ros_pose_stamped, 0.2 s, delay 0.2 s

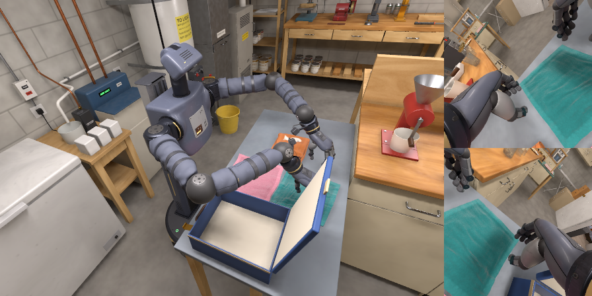R 651 -115 119, 1 0 -100, 100 7 1, 40, tips 15 19 124, 21 74 126, 4 75 125, -13 75 122, -28 77 110. L 665 86 119, 0 0 -100, -94 33 0, 40, tips 15 -19 124, 21 -74 126, 4 -75 125, -13 -75 122, -28 -77 110. Base. Camera 659 -750 854, -38 66 -64, 90 43 -9
right_pose: {position: {x: 0.6514, y: -0.1147, z: 0.1189}, orientation: {x: 0.683, y: 0.730, z: 0.003, w: 0.001}}
right_gripper: {position: 0.0403}
right_thumb: {thumb_x: 0.0153, thumb_y: 0.0191, thumb_z: 0.1243}
right_index: {index_x: 0.0211, index_y: 0.0740, index_z: 0.1257}
right_middle: {middle_x: 0.0036, middle_y: 0.0749, middle_z: 0.1251}
right_ring: {ring_x: -0.0126, ring_y: 0.0747, ring_z: 0.1216}
right_little: {little_x: -0.0279, little_y: 0.0772, little_z: 0.1096}
left_pose: {position: {x: 0.6649, y: 0.0857, z: 0.1187}, orientation: {x: -0.578, y: 0.816, z: -0.001, w: 0.002}}
left_gripper: {position: 0.0398}
left_thumb: {thumb_x: 0.0152, thumb_y: -0.0194, thumb_z: 0.1244}
left_index: {index_x: 0.0207, index_y: -0.0739, index_z: 0.1256}
left_middle: {middle_x: 0.0040, middle_y: -0.0745, middle_z: 0.1254}
left_ring: {ring_x: -0.0127, ring_y: -0.0748, ring_z: 0.1217}
left_little: {little_x: -0.0280, little_y: -0.0769, little_z: 0.1096}
base: {forward: 0.0000, left: 0.0000, turn_left: 0.000}

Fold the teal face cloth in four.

right_pose: {position: {x: 0.6843, y: -0.1208, z: 0.1052}, orientation: {x: 0.724, y: 0.690, z: 0.004, w: 0.004}}
right_gripper: {position: 0.0387}
right_thumb: {thumb_x: 0.0153, thumb_y: 0.0201, thumb_z: 0.1243}
right_middle: {middle_x: 0.0040, middle_y: 0.0733, middle_z: 0.1251}
right_ring: {ring_x: -0.0126, ring_y: 0.0741, ring_z: 0.1216}
right_little: {little_x: -0.0278, little_y: 0.0770, little_z: 0.1096}
left_pose: {position: {x: 0.7059, y: 0.0767, z: 0.1050}, orientation: {x: -0.558, y: 0.830, z: -0.006, w: 0.007}}
left_gripper: {position: 0.0376}
left_thumb: {thumb_x: 0.0152, thumb_y: -0.0204, thumb_z: 0.1244}
left_index: {index_x: 0.0207, index_y: -0.0733, index_z: 0.1256}
left_middle: {middle_x: 0.0040, middle_y: -0.0737, middle_z: 0.1255}
left_ring: {ring_x: -0.0126, ring_y: -0.0739, ring_z: 0.1217}
left_little: {little_x: -0.0280, little_y: -0.0757, little_z: 0.1096}
